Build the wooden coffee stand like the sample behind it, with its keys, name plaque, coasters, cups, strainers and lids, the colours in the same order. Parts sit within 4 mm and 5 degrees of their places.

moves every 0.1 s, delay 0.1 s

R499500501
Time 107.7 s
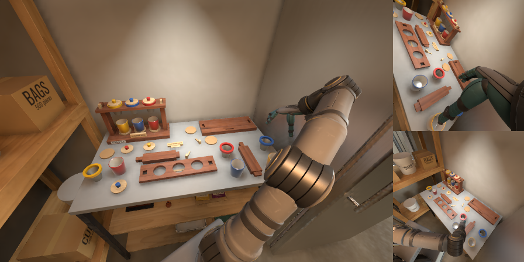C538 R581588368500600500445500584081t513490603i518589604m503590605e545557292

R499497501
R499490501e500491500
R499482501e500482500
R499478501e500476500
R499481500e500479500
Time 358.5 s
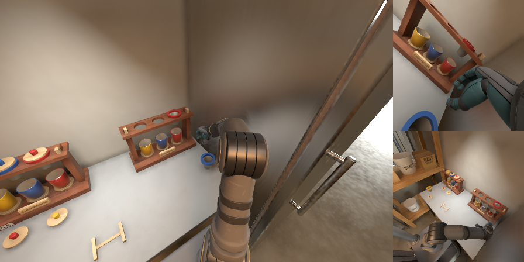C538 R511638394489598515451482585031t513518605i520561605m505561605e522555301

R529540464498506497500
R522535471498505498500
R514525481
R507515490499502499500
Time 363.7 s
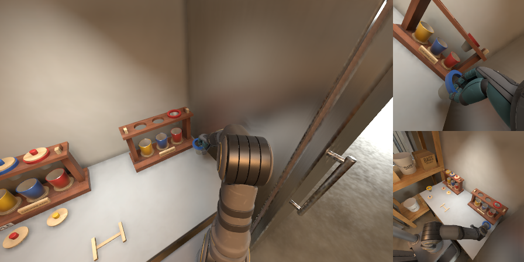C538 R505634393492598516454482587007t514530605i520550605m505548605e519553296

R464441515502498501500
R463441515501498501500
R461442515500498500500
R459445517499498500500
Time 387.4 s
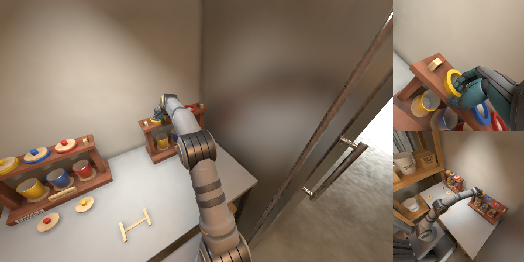C539 R452618418493599513446485583031t512516604i519560605m505559605e500570319

Rt500501500
Rt500504500
R500494500t500504500
R500483499
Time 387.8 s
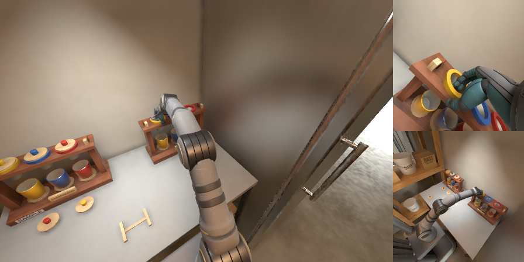C539 R452618419493599513446485583031t513517604i520560606m505561605e500570319

R495473492500500501500t500498500i500503500m500503500
R486466480499500502500
R476470466497500504500
R467480456494500506500
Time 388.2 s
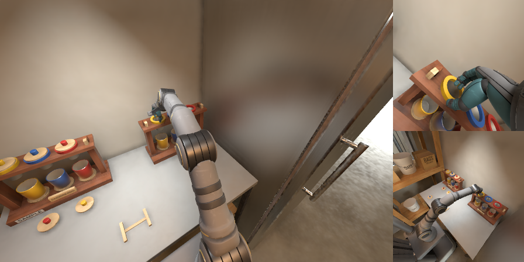C539 R448608413491599513446484583035t513515605i520563606m505563605e499567315

R461492451492500508500
R457502450490500509500
R455509450490500509500
R454514452489500509500
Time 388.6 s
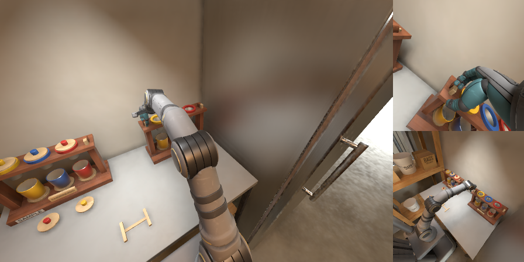C539 R435607397482598503448487584036t513515604i520563606m505563605e498562307

R453517453490500509500
R453519455490500509500
R452522456490500509500
R453524457490500509500
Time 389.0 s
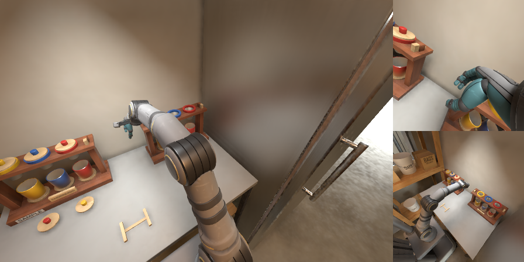C539 R419613382472596493449492586036t513515604i520563606m505563605e496561303

R452525458490500509500
R452526458491500509500
R452527459492500509500
R453528459493500509500
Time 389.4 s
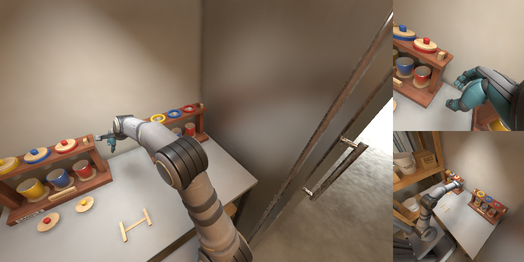C539 R403621368463591483450495586036t513515604i520563606m505563605e491563302

R453529459493500509500
R453530460493501509500
R453531460494501509500
R453532460494501508500
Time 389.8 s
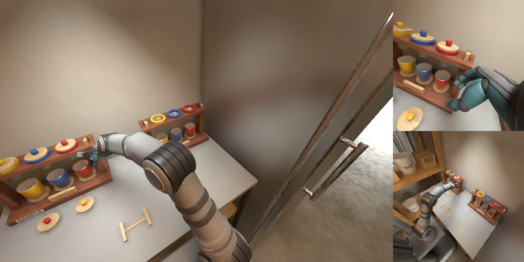C539 R387631355454586477451497587036t513515604i520563606m505563605e484566302

R453532460495501508500
R454532460495502508500
R454533460495502509500
R455533460495502509500
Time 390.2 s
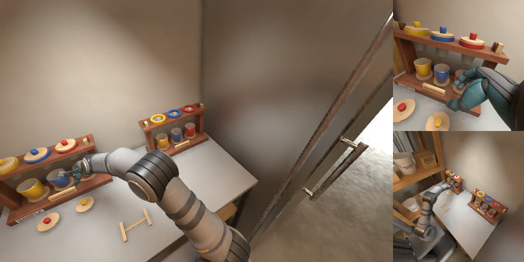C539 R371642341446580473452498588036t513515604i520563606m505563605e474573300

R455534461495502509500
R456534461495502509500
R457535460494502509500
R459536461494501509500
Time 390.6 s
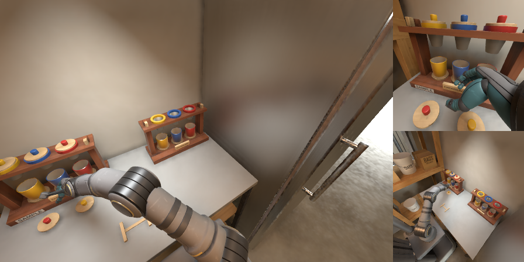C539 R356653329438573470454499589036t513515604i520563606m505563605e464584296

R464534465494501508500
R473530473495501507500
R483523483496501505500
R492513491
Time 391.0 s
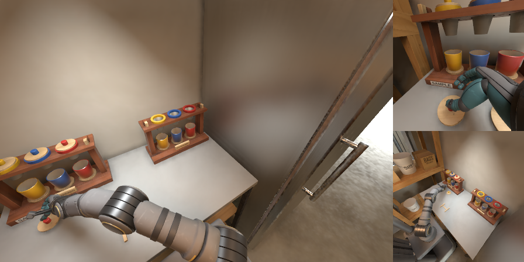C539 R346663319433566466455500590036t513515604i520563606m505563605e457596293

hold
hold
hold
hold
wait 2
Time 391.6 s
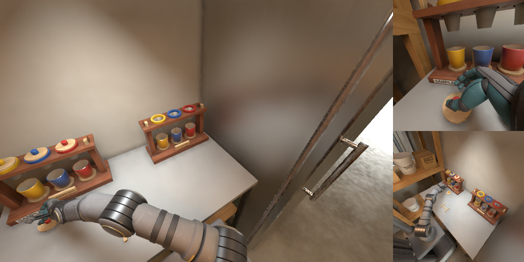C539 R345664318432565466456501590036t513515604i520563606m505563605e456598293

R501499501
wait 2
R501506501
R501513502
R501518502
R501517502501500501500
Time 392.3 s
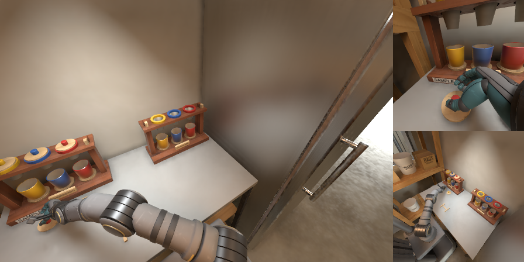C539 R345668318432565466456501590036t513515604i520563606m505563605e456600294

R501514501
R501511501
R501508501
R500505501
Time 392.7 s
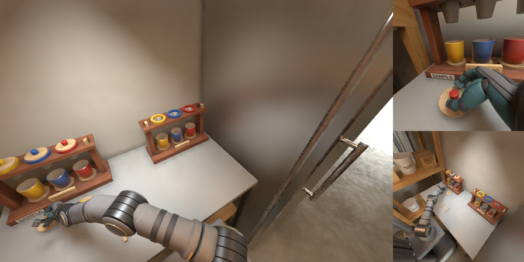C539 R345672318431564466456499590036t513515604i520563606m505563605e456603295

hold
hold
R501501500
Rt500504500i500497500m500498500
Rt500509500i500491500m500492500
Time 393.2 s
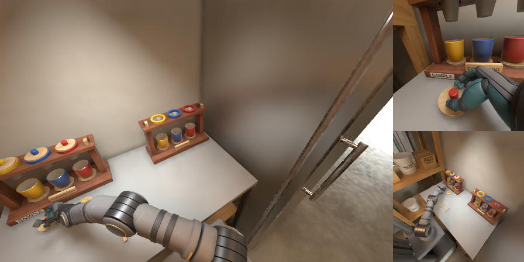C539 R345672318431564467456499590035t513515604i520563606m505563605e455604295

Rt500513500i500487500m500489500
Rt500511500i500491500m500488500
Rt500499500i500493500m500495500
Ri500498499m499495500
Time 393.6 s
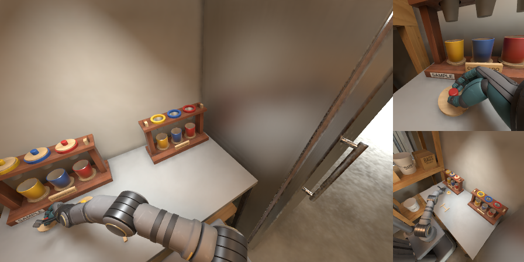C539 R345672318431564467456499590018t513523605i520553606m506553605e455604296

Rt500506498i500496498m499500499
Rt501512497i499495498m499499499
Rt501516496i499495498m500498498
Rt501514497
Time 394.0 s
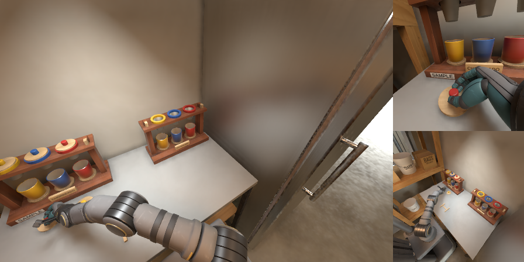C539 R345672318431564467456499590016t512524604i520552605m505553605e455604295

Rt501512497i499494499m500496499
Ri499493498
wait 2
R502490501
R506478503
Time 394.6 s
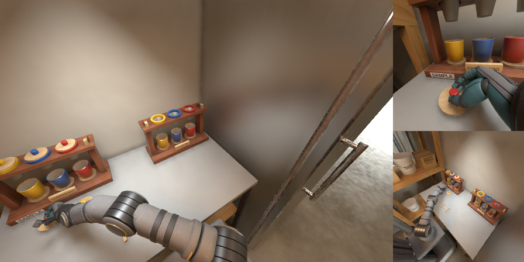C539 R345672318431564467456499590015t512525604i520552605m506553605e455603296

R519465509t502510498i499494499m500497499
R534458516t502508498i499495499m500498499
R547457522
R553458525500500500500t501509498i499494498m499497499
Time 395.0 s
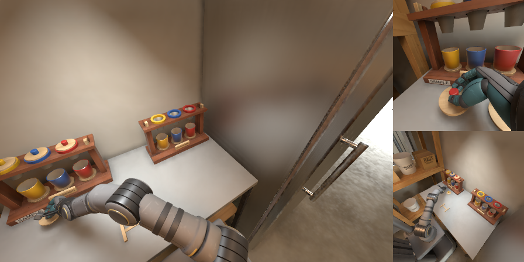C539 R353661323431564467456499590016t513525605i520552606m506553605e463589301

R556461528499503500500t501510497i499493497m499496498
R558463530499506499500t501511497
R559466532499508499500t502511497
R559468534499510499500
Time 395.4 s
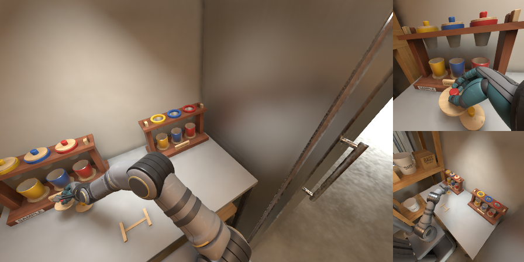C539 R371648331429564470461500592015t512525605i521551605m505553605e477574306

R559469535499511499500
R558470537498512499500
R558471538498513499500
R557472540497513499500
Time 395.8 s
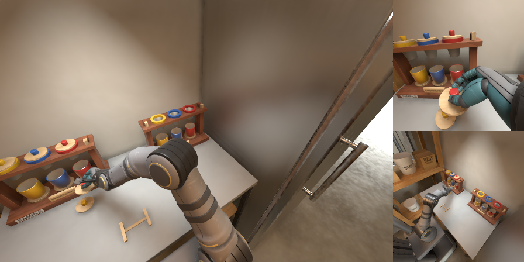C539 R390639343426564478473502596015t513525605i521551605m505553605e491563304

R556473540497514499500
R556473542497514498500
R555473542497515498500
R555474543497515499500
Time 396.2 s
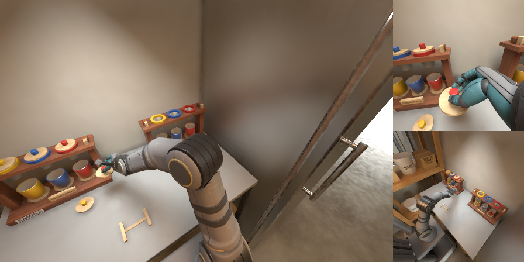C539 R407630356425565488488505599015t513525605i521551605m505553605e501557299

R554475544497515499500t501508498i498495499m501498500
R553476545497515499500
R552476546497515499500
R552476547498515500500i499494498m500497499
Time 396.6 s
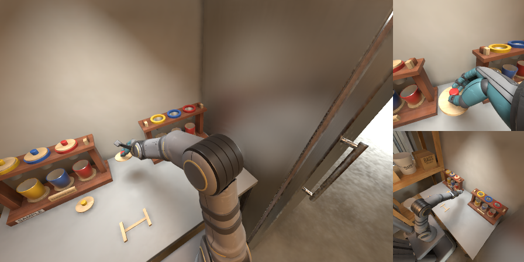C539 R424622371424565498505509599015t512525605i520552606m506554605e508555295

R552477548498514500500
R551478548499514500500
R550478549500514500500
R549479550501514500500
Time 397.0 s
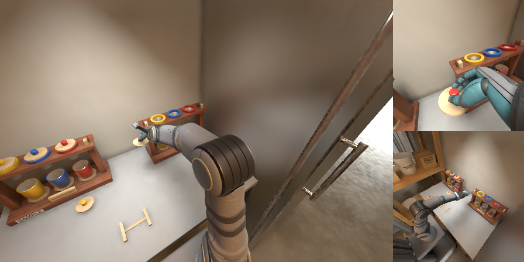C539 R441615387425565510521510597015t512525605i520552605m506553605e511554295

R548480551501513500500
R547481552501512499500
R546481552502512499500
R544483552503512499500
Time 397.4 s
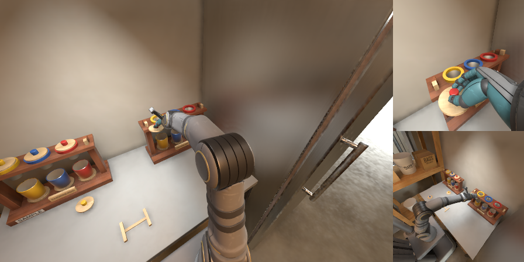C539 R456608404427565520534509593015t512525605i520552605m506553605e512556299

R543484553504512499500
R543485554504511499500
R543486556504511499500
R542487557504512499500t502509497i499494498
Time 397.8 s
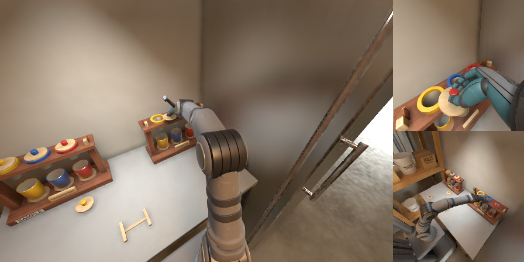C539 R470603421431565532546505589015t512525605i520552605m506553605e512560308

R540490559504513498500t502510497i499493498m500496498
R538493559504513498500t502511497
R536500559503514498500
R532507555503515499500
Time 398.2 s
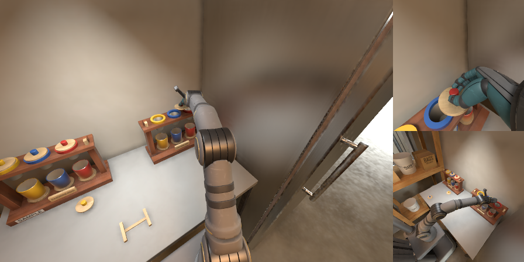C539 R483601441438565543558501581015t513525604i520552605m506553605e510569320

R524517543502512499500
R514522528
R507519514501504500500
Rt502507498i499494498m500497499
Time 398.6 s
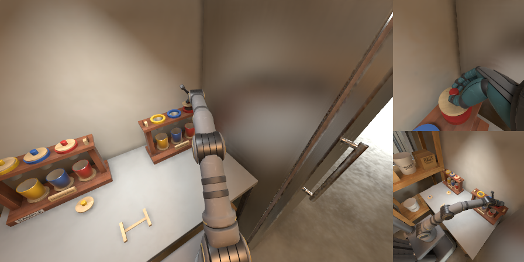C539 R490607452443565550566499575015t513525604i520552605m506553605e508580329

hold
hold
hold
hold
hold
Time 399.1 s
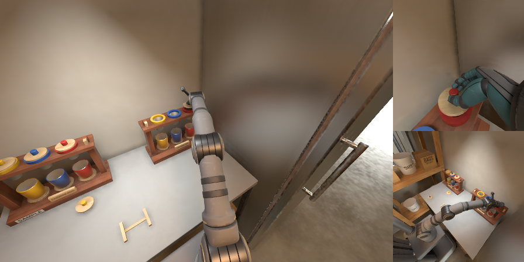C539 R490608453444565551567499574015t513524604i520551605m506553605e508580330

hold
R499500500
hold
hold
R500499499
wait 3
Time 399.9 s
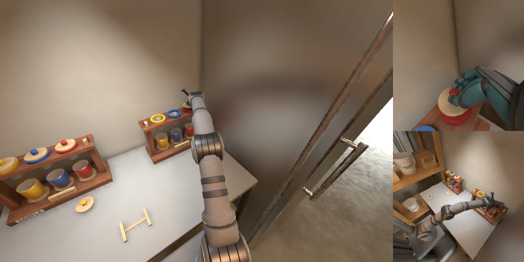C539 R490608452444565551567499574015t513524604i520551605m506553605e508580330

R500504499502500499500
R500509498504500498500
R500511497505500498500
R500510497504500498500
R501506498
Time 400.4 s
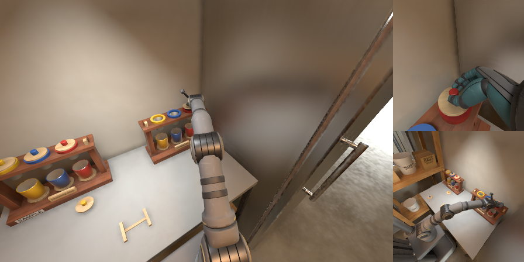C539 R490610452445564554567495574015t513524604i520551605m506553605e507578328

R501505499
hold
hold
Rt499508498m500498499
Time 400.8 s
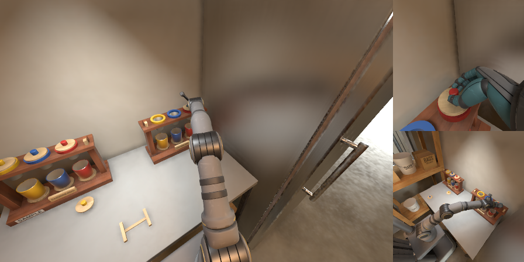C539 R490612452445563555567494574015t514525604i520552605m506553605e507578328

hold
hold
Rt500504499i499497499m500499499
Rt501500500i500499500m500499500
Rt500499500i500501500m500501500
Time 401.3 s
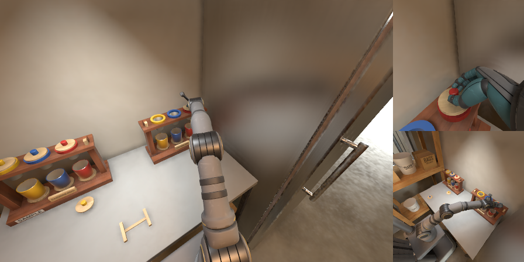C539 R490612452445563555567494574016t514525604i520552605m506553604e507578328

Rt500498500i500501500m500502500
Rt500498500i500502500m500503500
Rt500497500i500503500m500503500
Rt499492500i500511499m500508500
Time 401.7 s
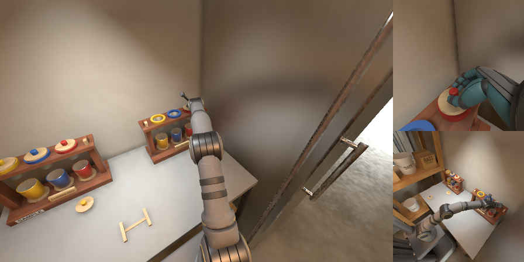C539 R490612452445564555567494574021t514522604i521555606m506556605e507578328

Rt499493500i500509499
Rt499495500m499506501
Ri499502500
Rt499499500
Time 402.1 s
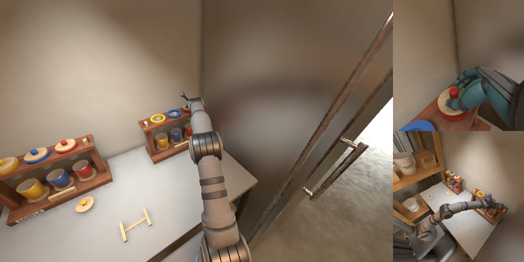C539 R490612452445564555567494574036t513515604i520564605m505563606e507578328

hold
R500493500
R499482500500499500500
R494472491500498499500
R486467477499497497500
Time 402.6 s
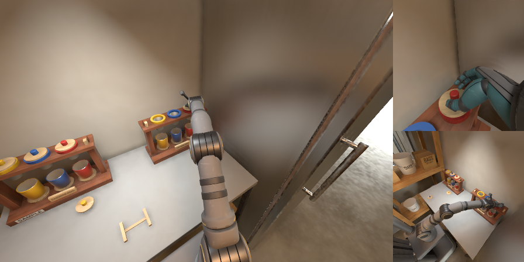C539 R490608451445564554566494575036t513515604i520564605m505563606e507577327

R476471460497496495500
R469480448496496494500
R464490441494496494500e489465453
R463498439493497495500
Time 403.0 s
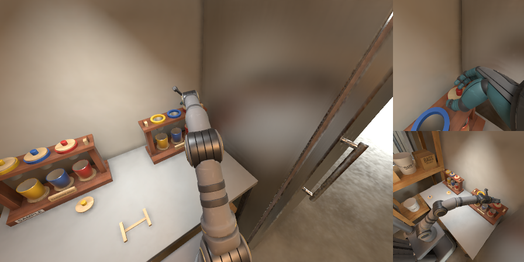C539 R481600437447569550563492578036t513515604i520564605m505563606e503566315

R463503438492498495500
R462507438492499495500
R462509438492499494500
R462511438491499494500
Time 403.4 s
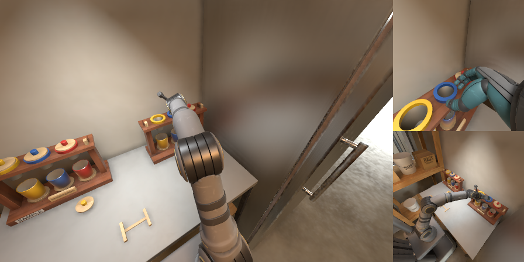C539 R468602416450575543561495579036t513515604i520564605m505563606e500558300

R463513438491499494500
R463514439491499494500
R463515439492499494500
R462515439493498493500
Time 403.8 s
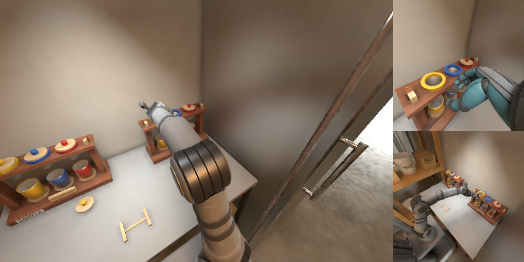C539 R457606396454582535560499580036t513515604i520564605m505563606e502555290

R463516439494498493500
R463517439494497493500
R464517439495496494500
R463518439497495494500
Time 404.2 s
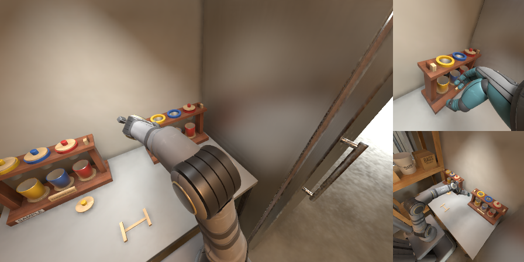C539 R445612376460587528557500582036t513515604i520564605m505563606e503553285

R464519440498494494500
R464520440499493494500
R465521440500492495500
R465521439502490496500
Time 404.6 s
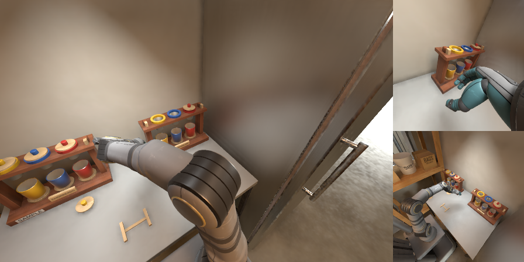C539 R433618356464590525551497586036t513515604i520564605m505563606e502553282

R466521439503489496500
R466522439503488496500
R466522440503488496500
R466523440503488497500
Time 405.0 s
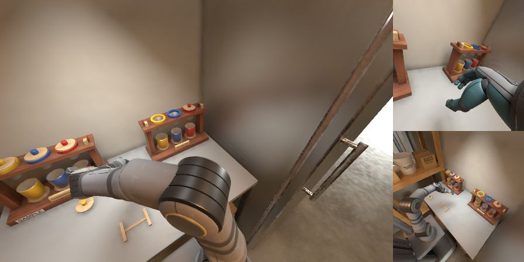C539 R421625336465591524540491591036t513515604i520564605m505563606e498554280

R466523440504488498500
R467524439504488498500
R467524440503488498500
R467525440503489498500
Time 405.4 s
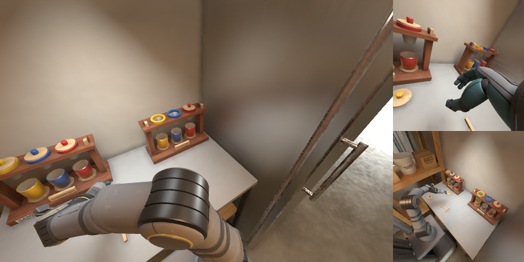C539 R410633316464591523527486595036t513515604i520564605m505563606e491557276

R468526440502490498500
R468526440502490498500
R468527441501491498500
R468527441501492497500
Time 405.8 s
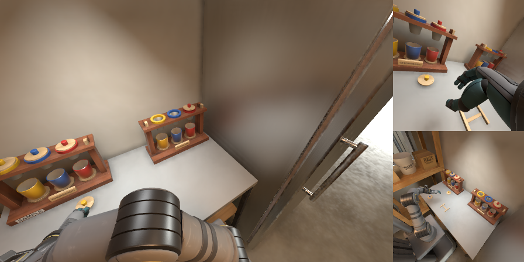C539 R399642297465591522516483597036t513515604i520564605m505563606e480563271

R468529442500493497500
R468530442500494497500
R469532443499495498500
R471534445500496499500
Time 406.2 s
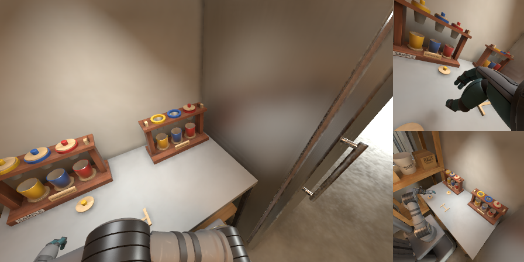C539 R389651278466592520508482598036t513515604i520564605m505563606e469574263

R475534453
R482533466
R489526480499499500500
R495516491
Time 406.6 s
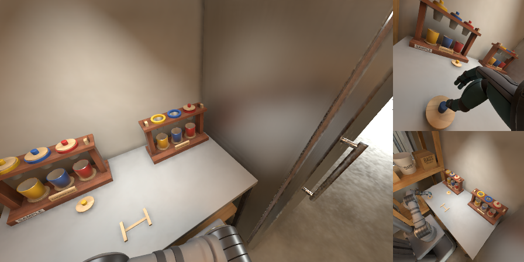C539 R382662265467592519506482598036t513515604i520564605m505563606e462587257

hold
hold
hold
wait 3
R501499502
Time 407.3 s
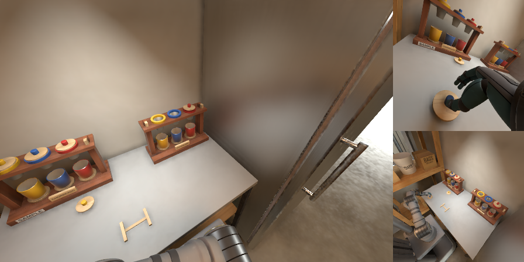C539 R381664264467592518506482598036t513515604i520564605m505563606e461588256

hold
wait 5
R501507502
R501515503
R501519503
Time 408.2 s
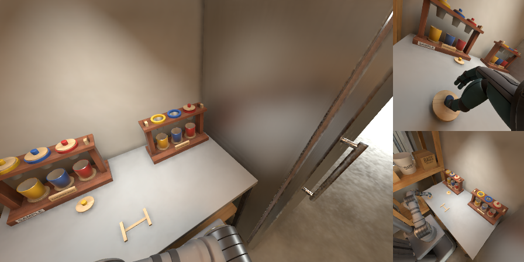C539 R381666264467592518506482598036t513515604i520564605m505563606e461589256

R501518503500501500500
R501515503
R501512502
R500508501
